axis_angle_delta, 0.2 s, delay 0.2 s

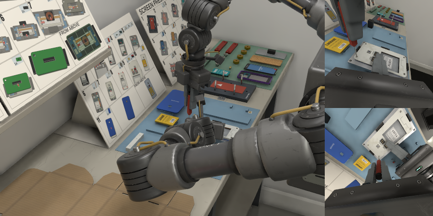R 497 -199 101, 0 0 -100, -88 47 0, 14. L 439 -209 34, 19 -88 -42, -98 -21 0, 0. Base. Camera 17 1048 823, 36 -79 -49, -90 -43 4

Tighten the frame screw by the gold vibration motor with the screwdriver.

right position: 0.1 0.0 -0.2; rotation: 0.01 0.00 -1.00 48.6; gripper: 0.0
left position: 0.1 0.1 -0.6; rotation: 0.96 0.29 0.01 0.9; gripper: 0.0
